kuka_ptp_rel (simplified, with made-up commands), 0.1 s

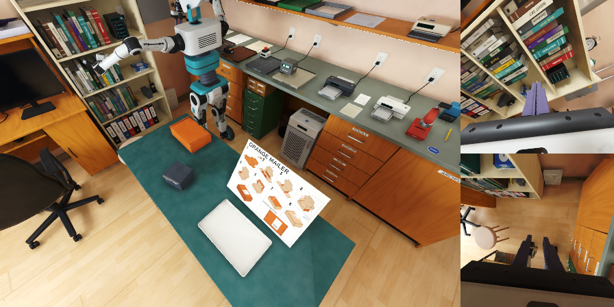R joints 126 25 -108 90 -55 77 60, 472 -55 279, 5 21 -98, -2 -98 -21, 30. L joints 41 116 -82 75 36 64 -48, 389 663 284, 94 -30 -14, 2 -39 92, 0. Torso joints 399. Base. Camera -1371 908 920, 49 -41 -77, -66 -75 -2

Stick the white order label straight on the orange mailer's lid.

R: PTP_REL {A1 -0.03, A2 0.05, A3 -0.01, A4 -0.02, A5 0.00, A6 0.00, A7 -0.06}
L: PTP_REL {A1 -0.02, A2 0.05, A3 0.06, A4 0.11, A5 -0.02, A6 -0.09, A7 0.00}
L: GRIP(0.0)
SET_base({forward 20.6, left -0.2, turn_left 0.27})
